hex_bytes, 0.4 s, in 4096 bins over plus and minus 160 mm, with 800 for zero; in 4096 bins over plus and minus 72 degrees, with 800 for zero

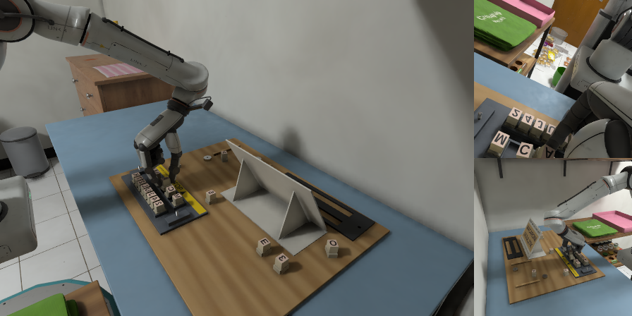R -205 449 666, 8 98 -16, -85 -2 -53, 6, tips 22 45 177, 22 82 178, 9 64 90, -15 61 80, -32 59 73. Base. Camera 511, 0 49 87, 100 0 0

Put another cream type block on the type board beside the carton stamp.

80C7B16B28037F27FFFFF800800800800800800800800800800800800800800800800800800
